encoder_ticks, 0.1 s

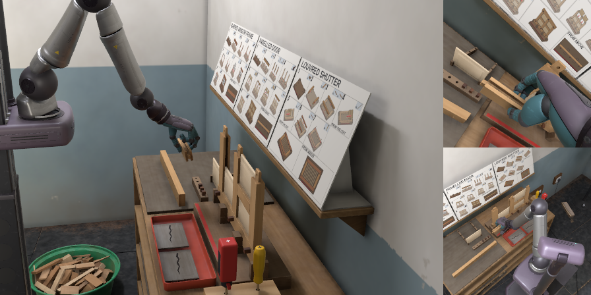R joints 34 38 22 125 -10 -24 -13, 517 -62 1023, 15 2 -99, 99 2 16, 19, tips 16 31 125, 23 66 124, 3 65 123, -10 40 66, -22 39 59. Torso joints 840. Camera 156 -1708 1653, 27 90 -35, 96 -28 3
2438,2479,2295,3465,1935,1778,1905,19,16,31,125,23,66,124,3,65,123,-10,40,66,-22,39,59,840

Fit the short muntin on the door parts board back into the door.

2598,2459,2393,3423,1789,1815,1961,5,17,44,121,21,59,122,4,59,121,-10,40,66,-21,39,59,840
